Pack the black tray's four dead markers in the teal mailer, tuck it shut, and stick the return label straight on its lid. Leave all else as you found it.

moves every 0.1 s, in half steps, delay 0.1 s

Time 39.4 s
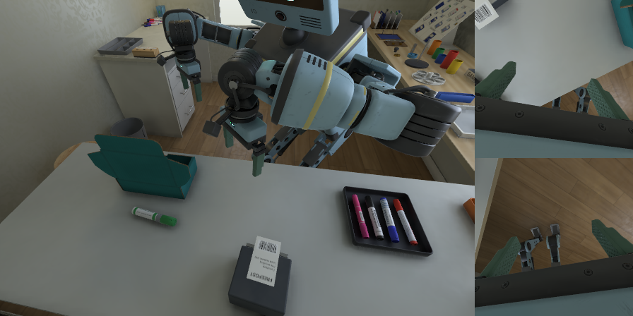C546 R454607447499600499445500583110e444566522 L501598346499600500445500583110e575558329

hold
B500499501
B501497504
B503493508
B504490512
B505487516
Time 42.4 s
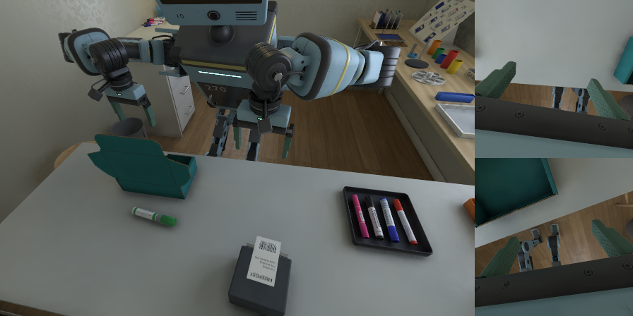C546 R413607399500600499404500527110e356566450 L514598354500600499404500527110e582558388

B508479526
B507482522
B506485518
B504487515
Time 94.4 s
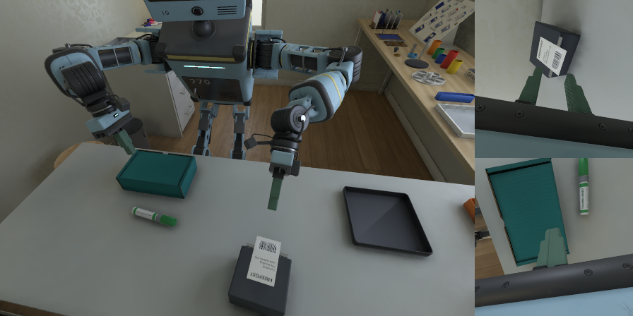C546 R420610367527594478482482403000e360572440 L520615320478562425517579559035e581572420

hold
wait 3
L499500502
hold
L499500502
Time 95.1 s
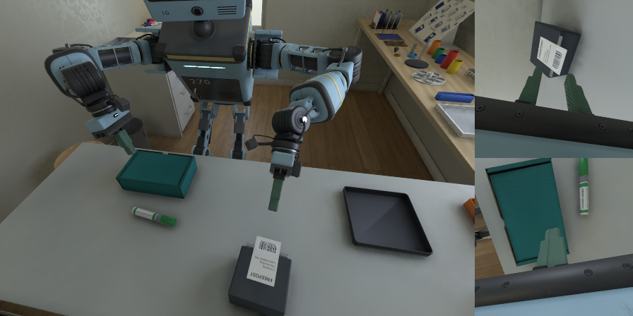C546 R420609367527594478482482403000e360572440 L520615320478562425517579559035e581572421

hold
hold
L499518492494500501500
L499538482490500503500
L497554470484502505500e491534488
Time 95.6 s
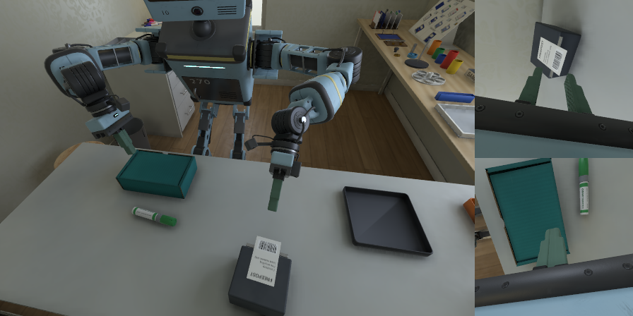C546 R420609367527594478482482403000e360572440 L520618319477560423517580557035e581575420

L495558464481502506500
L489546462488502503500
L489520459493502502500
L488502463
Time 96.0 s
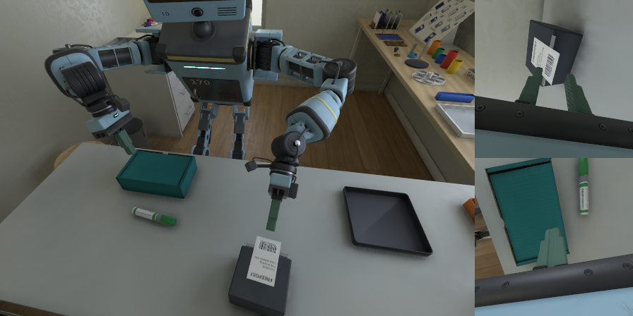C546 R420609367527594478482482403000e360572440 L518628311475551418515586548035e576582416

L492494471
L495494484
hold
L502500501
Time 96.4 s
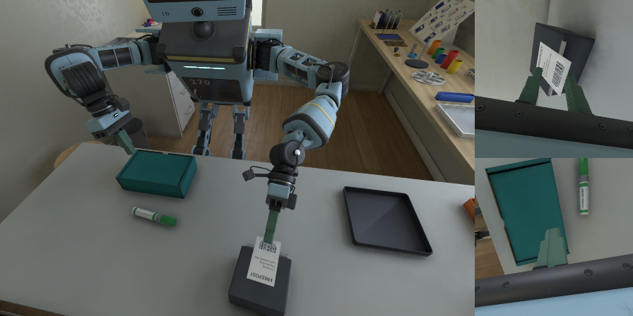C546 R420609367527594478482482403000e360573440 L517627306474550417515587548035e572582413

L502500501500498500465
hold
L500500500500500500500
hold
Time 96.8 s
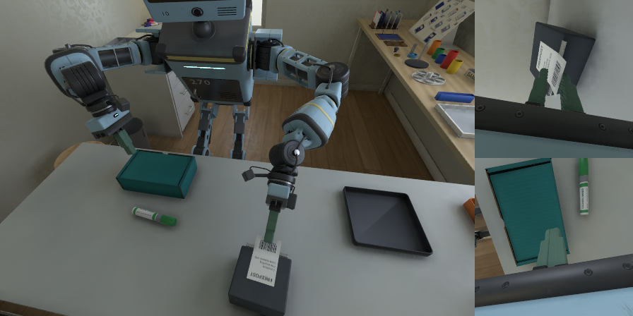C546 R420610367527594478482482403000e360573440 L517627306475550417515587548005e573582413

hold
hold
hold
L500488500
L500478500
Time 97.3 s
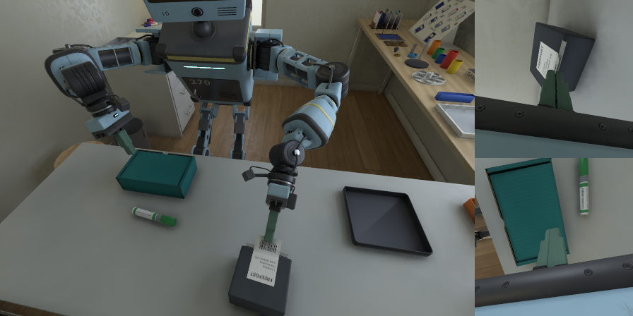C546 R420610367527594478482482403000e360573440 L517626306475550417515587548000e573581414

L500472500e497478500
L500472500
L500468500
L501472506
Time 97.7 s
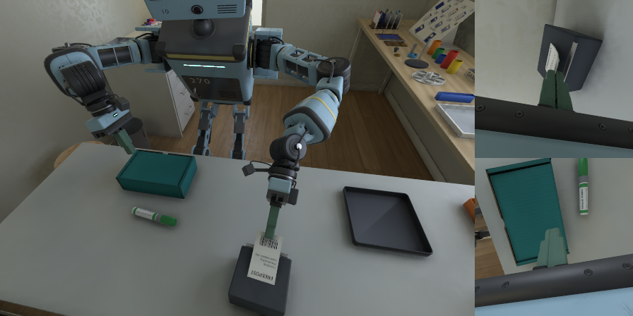C546 R420610367527594478482482403000e360572440 L517620306475550417515587548000e573577414

L505458514
L507450523
L500448533
L489452542
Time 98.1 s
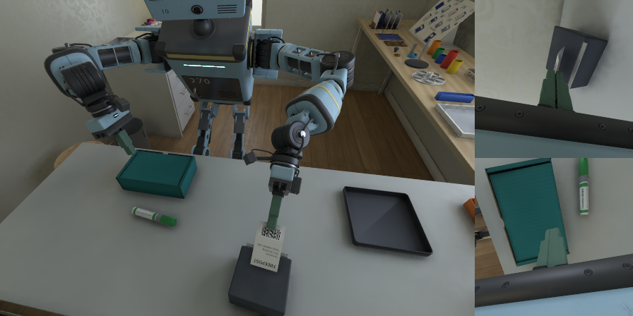C546 R420609367527594478482482403000e360572440 L518611310475550417515587548000e577573418

L463468552e510480510
L437484560500498500500e496480502
L420492562500496500500e483486492
L417498563501496498500
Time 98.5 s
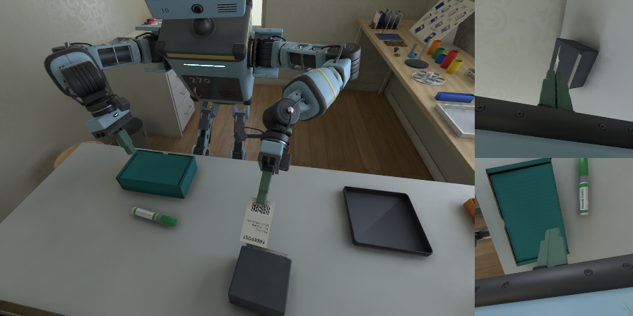C546 R420610367527594478482482403000e360572440 L507605322475550417514587548000e577569418

L417498563501496498500
L417500563
L416500564500498500500
L416502564500496500500e447486477
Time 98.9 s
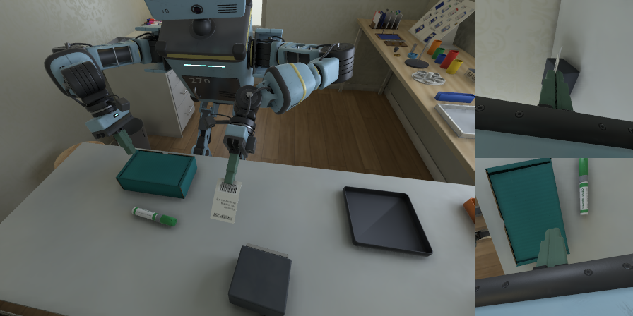C546 R420609367527594478482482403000e360572440 L487605337478550416513587548000e569568414

L417500563500496500500e437480477
L417500563
L417502563500496500500
L419508564
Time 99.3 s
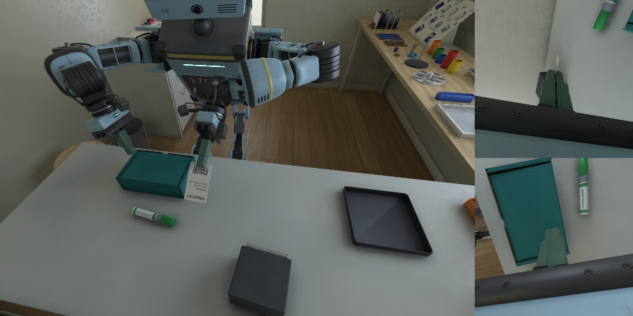C546 R420609367527594478482482403000e360572440 L470605349480550416512587549000e554565408

L417510563500498500500e416494484
L419514561500496500500e410490490
L419516561
L420518562500498500500
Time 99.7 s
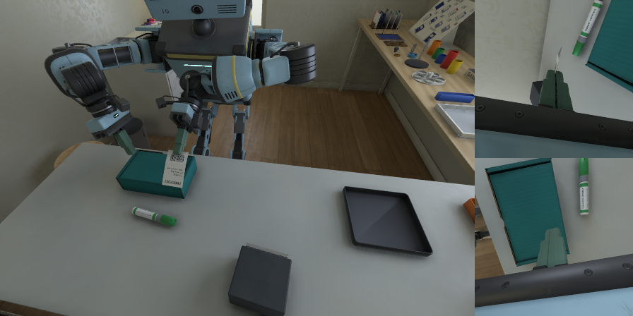C546 R420610367527594478482482403000e360572440 L452607363482550415510587549000e534564406

L424522560500496500500
L429522554e410512507
L445518543e433504509
L464512528
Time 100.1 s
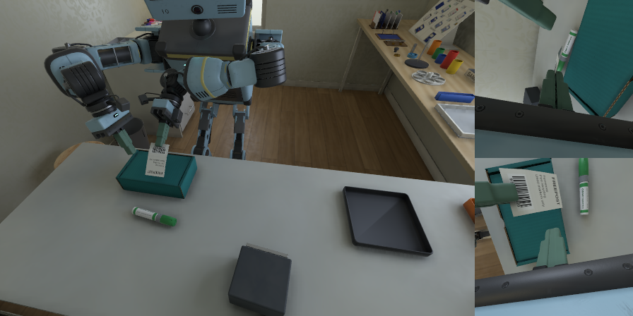C546 R420609367527594478482482403000e360571440 L434612377484550415509587549000e516566406

L483508512
L495502504
L500500500500500500500
hold
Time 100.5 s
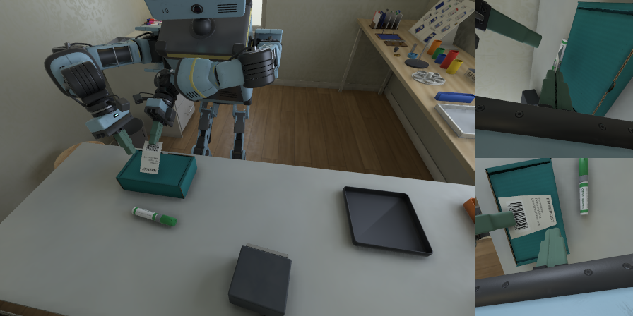C546 R420610367527594478482482403000e360572440 L432613378484550415509587549000e513567407

L500500500
hold
L498508499
L497522498
R504508498 L497534500
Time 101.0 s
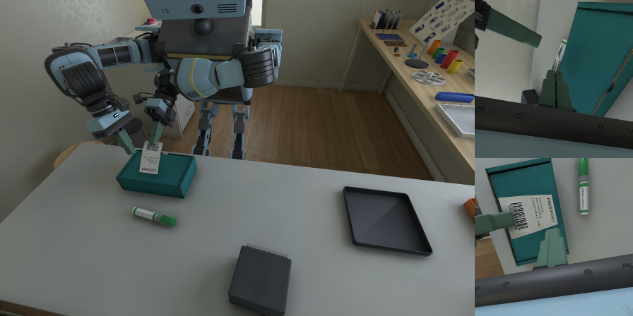C546 R420609367527594478482482403000e360572440 L432615378484550415509587549000e512568407

R511522496 L499536504
R519538494 L500532507
R525550494 L502530511
R528556493 L502526511
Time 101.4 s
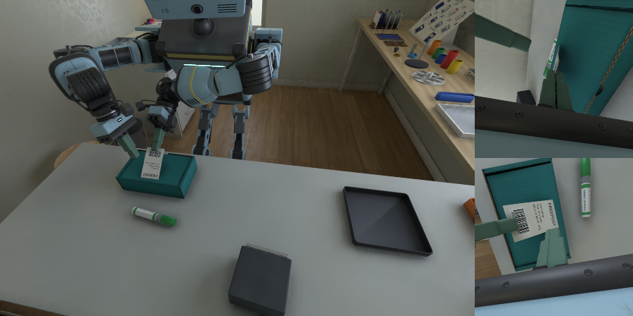C546 R423615366527594478482482403000e362575438 L431622379484550415509587549000e511573406

R526556495 L503526510
R521548496 L504526508
R515536496 L502524507e492508501
R508528499e506504495 L501518506
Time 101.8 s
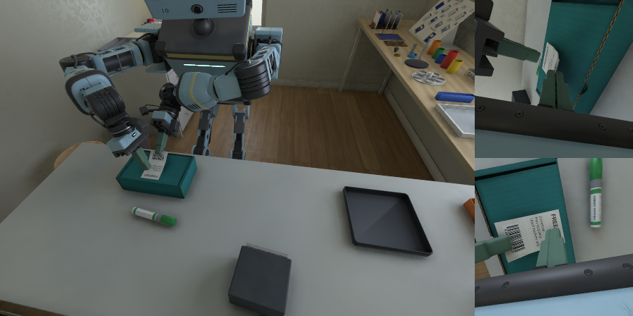C546 R428627365527594478482483403000e365581436 L432628381484550415509587549000e510575406

R506522499e504502498
R503514500
R502510501
hold
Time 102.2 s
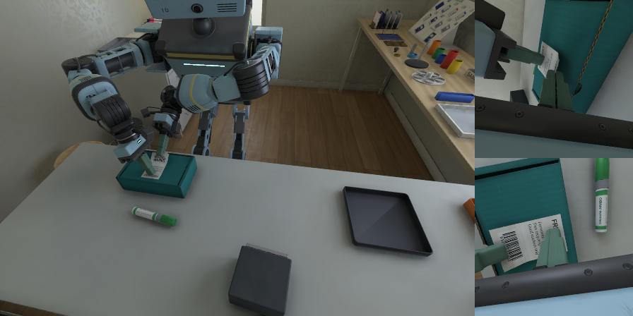C546 R429631364527594478482482403000e365581435 L432629382484550415509587549000e509575406

hold
L500500500
hold
R500506500 L500500500500500500514
R500510500
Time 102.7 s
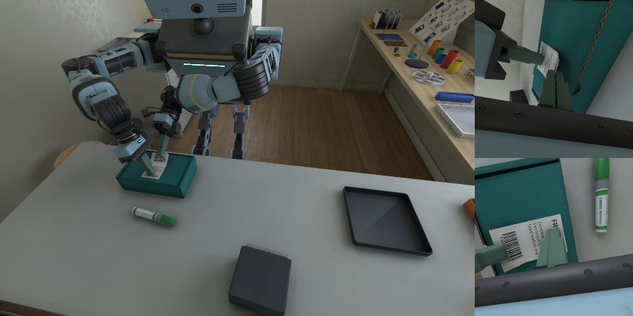C546 R429631364527594478482482403000e365581435 L432629382484550415509587549000e509575406

R500512500
hold
L501496506
L504488518
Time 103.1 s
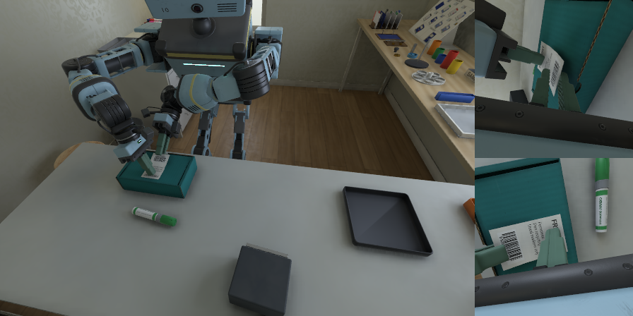C546 R429631364527594477482482403000e365581435 L432629382484550415509587549014e509575406

L511480528
L516474535
R500506503 L529472535
R501494506 L547472533
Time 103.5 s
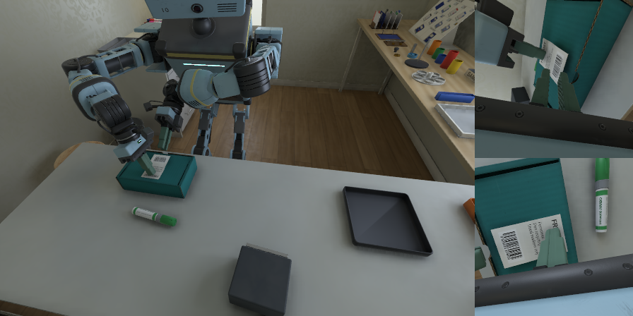C546 R429631364527594478482482403000e365581435 L436623390484550415509587549014e511572406

R504486518 L564470531
R508484536 L571468532
R507494540 L562474527e544478498
R505508529e486498509 L544482518e528474503
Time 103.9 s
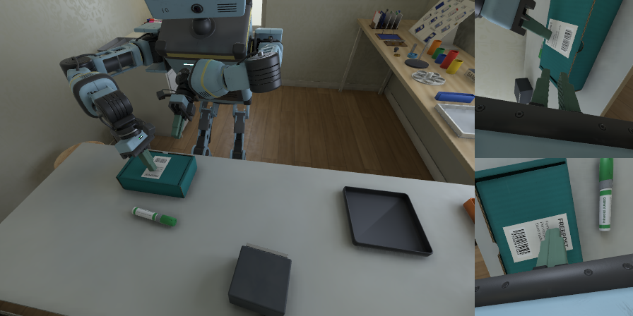C546 R430628370527594478482482403000e362581438 L449618396484550415509587549014e522567405

R502518514e492500504 L526490509e515472504
R501518506501500498500 L510494503
R500518503
hold
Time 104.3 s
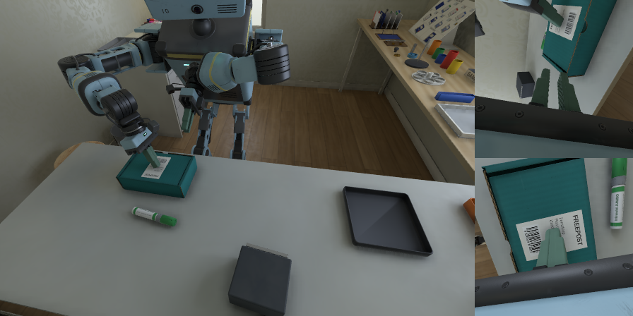C546 R431631373528593478482482403000e360581438 L453615398484550415509587549014e524564406

R500504503
R501492506 L500502500
R502484517
R506482532 L500500500
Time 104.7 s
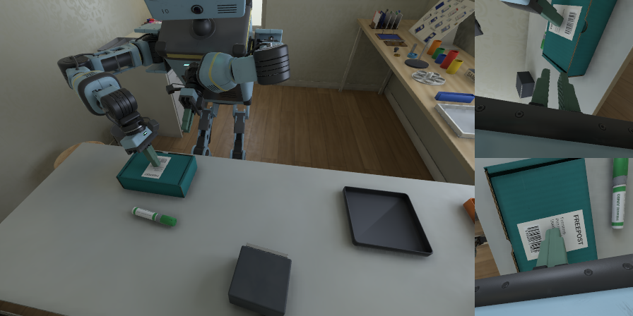C546 R431629374528594478482483403000e360580439 L453616398484550415509587549014e524564406

R508494539
R505508529
R504518515
R501522506
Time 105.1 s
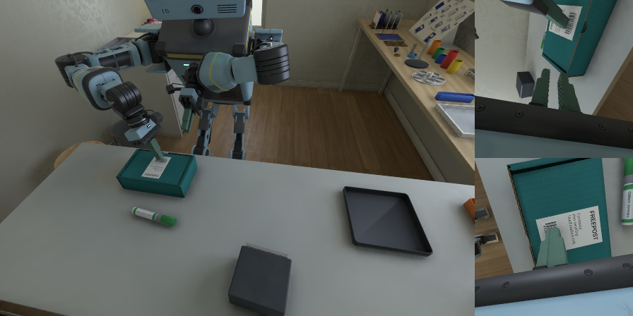C546 R432630381528594478482483403000e357580441 L453616398484550415509587549014e524564406

R500518503
hold
hold
hold
R499492502e504486498 L510490497500500500540
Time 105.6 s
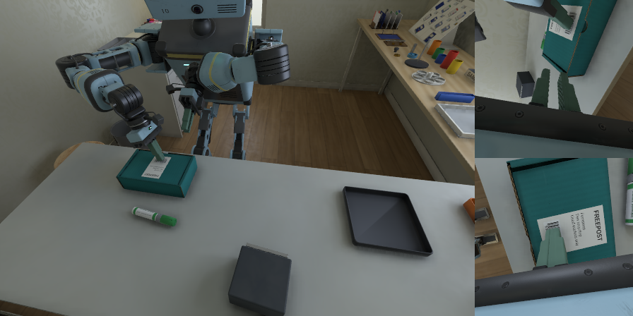C546 R432631381528593478482482403000e357581441 L453616398484550415509587549014e524564406

R497470500502500501540 L519480494500500500540
R487438498500500500540 L524474491500500500540
R471418498500500500540 L526472492500500500540
R450416497500500500540 L529470492500500500540
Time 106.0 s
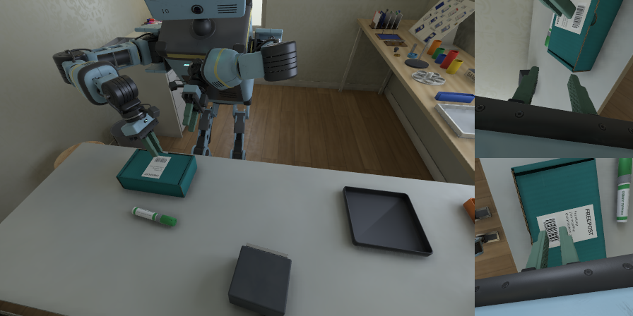C546 R428617381527594478482483403039e356575442 L459610397484550415509587549067e531561406

R436424495500500500540 L529472492500500500540
R434430495500500500540e477472527 L524476491500500500536
R436436495500500500540e479470527 L518480493
R450450497500500500535 L511488496
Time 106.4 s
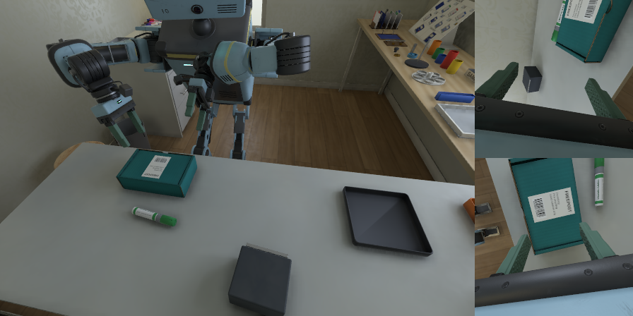C546 R414602380528593478482482403097e350569448 L464604395484550415509587549110e539558408

R466468499 L504496498
R484484498
hold
hold
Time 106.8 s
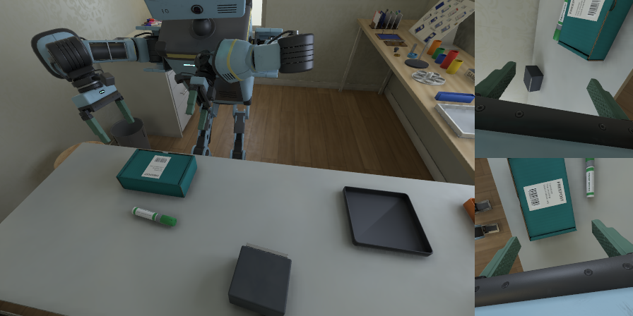C546 R410599380528594478482483403110e349568450 L464604395484550415509587549110e539558408

hold
hold
hold
hold
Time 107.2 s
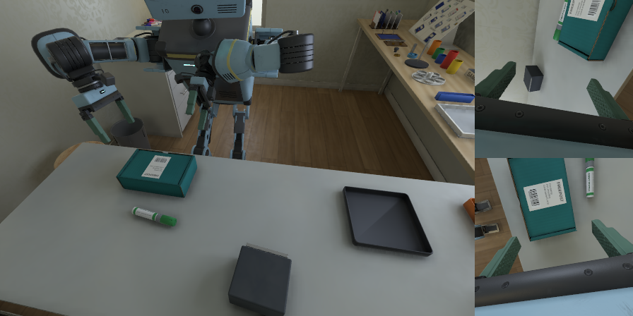C546 R411599380528594478482483403110e349568450 L464604395484550415509587549110e539558408

hold
hold
hold
hold
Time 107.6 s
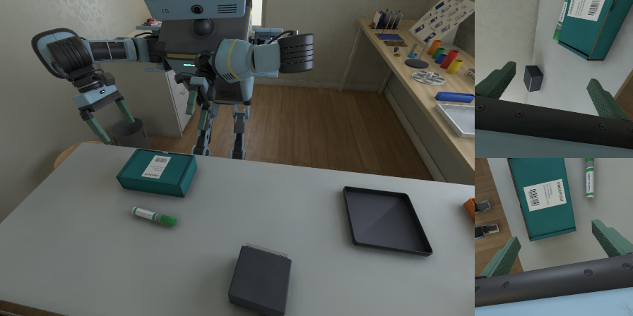C546 R411599380528594478482483403110e349568450 L464604395484550415509587549110e539558408

done
